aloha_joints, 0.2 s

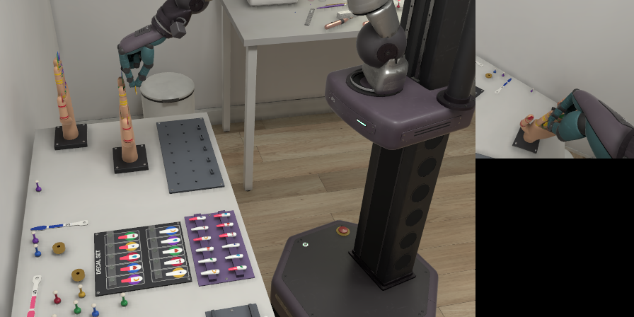R joints 22 24 5 98 -15 14 16, 614 -173 1009, 12 -4 -99, 93 -36 13, 0, tips 16 40 124, 18 52 126, 6 45 62, -10 43 56, -22 42 51. Torso joints 654. Base. Camera 922 966 1629, -37 -72 -58, -90 44 1
[0.387, 0.425, 0.086, 1.712, -0.270, 0.241, 0.281, 0.00, 0.016, 0.040, 0.124, 0.018, 0.052, 0.126, 0.006, 0.045, 0.062, -0.010, 0.043, 0.056, -0.022, 0.042, 0.051, 0.654, 0.000, 0.000, 0.000]

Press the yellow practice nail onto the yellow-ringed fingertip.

[0.403, 0.448, 0.101, 1.617, -0.255, 0.310, 0.267, 0.01, 0.018, 0.051, 0.120, 0.019, 0.041, 0.122, 0.006, 0.045, 0.062, -0.010, 0.043, 0.056, -0.022, 0.042, 0.051, 0.654, 0.000, 0.000, 0.000]
